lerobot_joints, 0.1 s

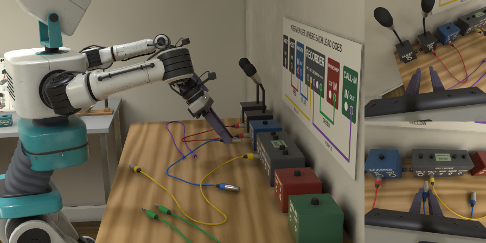R joints 107 31 -113 103 -114 84 111, 566 -214 85, 48 -35 -81, -58 -81 1, 19. L joints 86 41 -74 70 -86 63 -17, 684 189 154, 46 -45 -76, -70 -72 1, 29. Torso joints 282. Base. Camera -215 -1595 598, 39 88 -27, 91 -42 -4
{"right_j1.pos": 106.5, "right_j2.pos": 30.7, "right_j3.pos": -113.0, "right_j4.pos": 103.3, "right_j5.pos": -114.1, "right_j6.pos": 84.5, "right_j7.pos": 110.8, "right_grip.pos": 15, "left_j1.pos": 85.9, "left_j2.pos": 40.7, "left_j3.pos": -74.1, "left_j4.pos": 70.4, "left_j5.pos": -86.0, "left_j6.pos": 62.9, "left_j7.pos": -17.1, "left_grip.pos": 22, "t1.pos": 282.3, "forward.pos": 0.0, "left.pos": 0.0, "turn_left.pos": 0.0}

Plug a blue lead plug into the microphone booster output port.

{"right_j1.pos": 104.5, "right_j2.pos": 22.6, "right_j3.pos": -112.2, "right_j4.pos": 95.3, "right_j5.pos": -114.3, "right_j6.pos": 81.0, "right_j7.pos": 107.0, "right_grip.pos": 0, "left_j1.pos": 85.9, "left_j2.pos": 40.8, "left_j3.pos": -74.0, "left_j4.pos": 70.5, "left_j5.pos": -85.9, "left_j6.pos": 62.8, "left_j7.pos": -17.2, "left_grip.pos": 22, "t1.pos": 283.0, "forward.pos": 0.0, "left.pos": 0.0, "turn_left.pos": 0.0}
